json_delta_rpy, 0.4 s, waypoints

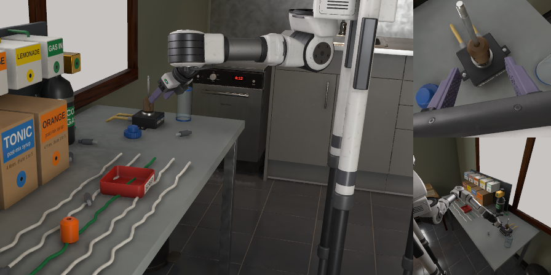R 721 -229 107, 63 -31 -71, -44 -90 1, 66. Base. Camera 270 1542 547, 15 -94 -30, -98 -17 4

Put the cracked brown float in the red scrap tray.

{"arm": {"position": {"x": 48.8, "y": -21.0, "z": -33.3}, "grip": 0.56}, "base": {"forward": 0.0, "left": -0.1, "turn_left": 0.0}}
